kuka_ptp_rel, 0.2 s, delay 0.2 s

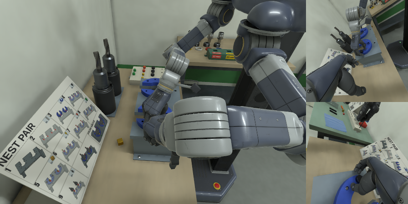R joints -31 56 -55 71 24 -75 34, 371 287 171, 0 0 -100, 64 77 0, 35, tips 13 21 124, 24 71 125, 6 71 125, -10 40 66, -22 39 60. L joints 92 77 -64 76 109 -108 -79, 345 480 291, 0 0 -100, -34 94 0, 73, tips 14 -3 124, 24 -90 125, 6 -91 125, -10 -40 66, -21 -39 60. Torso joints 623. Base. Camera 378 738 656, 1 -77 -64, -100 -5 3

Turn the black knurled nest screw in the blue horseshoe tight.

R: PTP_REL {A1 -1.88, A2 2.76, A3 1.72, A4 -6.85, A5 1.86, A6 3.10, A7 -2.84}
R: GRIP(33.1)
R: SET_thumb({thumb_x -1.2, thumb_y -0.2, thumb_z -0.2})
R: SET_middle({middle_x -0.4, middle_y -1.4, middle_z 0.6})
L: PTP_REL {A1 0.15, A2 -0.04, A3 0.02, A4 -0.16, A5 0.01, A6 -0.11, A7 -0.27}
SET_base({forward 0.0, left 0.1, turn_left -0.05})
